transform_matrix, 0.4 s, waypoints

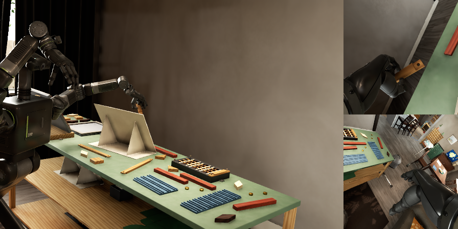R 420 -272 1363, 0 0 -100, 100 0 0, 96, tips 15 -12 123, 21 106 124, 4 106 125, -13 107 122, -28 104 102. L 311 790 1089, -6 27 -96, -85 -52 -9, 10, tips 18 -29 107, 18 -63 108, 6 -45 62, -10 -43 56, -22 -42 50. Base. Camera 1299 -1603 1572, -30 94 -19, 95 31 7
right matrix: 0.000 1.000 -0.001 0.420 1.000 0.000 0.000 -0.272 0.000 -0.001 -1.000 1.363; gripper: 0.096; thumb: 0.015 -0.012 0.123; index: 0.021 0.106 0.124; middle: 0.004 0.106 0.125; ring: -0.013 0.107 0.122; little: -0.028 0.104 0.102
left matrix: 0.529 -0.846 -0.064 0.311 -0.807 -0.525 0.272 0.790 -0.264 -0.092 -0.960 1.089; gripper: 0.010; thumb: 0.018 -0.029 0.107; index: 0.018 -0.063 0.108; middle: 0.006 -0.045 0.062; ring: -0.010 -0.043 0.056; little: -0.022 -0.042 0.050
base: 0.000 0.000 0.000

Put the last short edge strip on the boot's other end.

right matrix: 0.000 1.000 -0.002 0.421 1.000 0.000 0.000 -0.273 0.000 -0.002 -1.000 1.362
left matrix: 0.529 -0.846 -0.065 0.312 -0.806 -0.525 0.272 0.789 -0.265 -0.091 -0.960 1.089; gripper: 0.000; thumb: 0.018 -0.035 0.104; index: 0.019 -0.054 0.105; little: -0.021 -0.042 0.050
base: 0.101 -0.058 0.003
